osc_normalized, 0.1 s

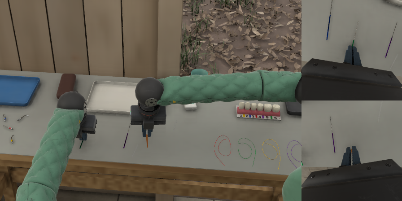R 798 -370 57, 19 -16 -97, -72 -69 -3, 6. L 965 -232 38, 23 -33 -92, -83 -56 0, 2. Camera 27 538 1069, 51 -62 -59, -77 -64 0

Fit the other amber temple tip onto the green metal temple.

[0.004, -0.043, 0.055, 0.008, -0.008, -0.104, 1.00, -0.076, -0.028, 0.078, 0.010, -0.013, -0.087, 1.00]
